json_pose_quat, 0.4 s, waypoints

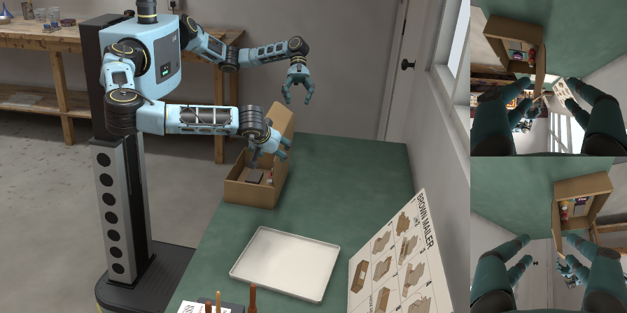R 530 -221 1026, 13 72 -68, -98 19 2, 52, tips 18 -34 131, 19 34 131, -19 34 131, -19 -34 131. L 524 231 1025, 16 -71 -68, 97 23 -1, 52, tips 19 34 131, 19 -34 131, -19 -34 131, -19 34 131. Base. Camera 759 -1394 1619, -25 85 -46, 96 28 1
{"right": {"position": [0.530, -0.221, 1.026], "rotation": [0.304, -0.580, 0.710, 0.260], "gripper": 0.052, "thumb": [0.018, -0.034, 0.131], "index": [0.019, 0.034, 0.131], "middle": [-0.019, 0.034, 0.131], "ring": [-0.019, -0.034, 0.131]}, "left": {"position": [0.524, 0.231, 1.025], "rotation": [0.309, 0.569, 0.719, -0.251], "gripper": 0.052, "thumb": [0.019, 0.034, 0.131], "index": [0.019, -0.034, 0.131], "middle": [-0.019, -0.034, 0.131], "ring": [-0.019, 0.034, 0.131]}, "base": [0.000, 0.000, 0.000]}

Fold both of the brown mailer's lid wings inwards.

{"right": {"position": [0.527, -0.177, 0.984], "rotation": [0.304, -0.578, 0.711, 0.259], "gripper": 0.015, "thumb": [0.018, -0.014, 0.126], "index": [0.019, 0.006, 0.123], "middle": [-0.019, 0.006, 0.123], "ring": [-0.019, -0.005, 0.123]}, "left": {"position": [0.527, 0.185, 0.983], "rotation": [0.307, 0.575, 0.715, -0.254], "gripper": 0.018, "thumb": [0.019, 0.015, 0.127], "index": [0.019, -0.008, 0.124], "middle": [-0.019, -0.008, 0.124], "ring": [-0.019, 0.008, 0.124]}, "base": [0.000, 0.000, -0.001]}
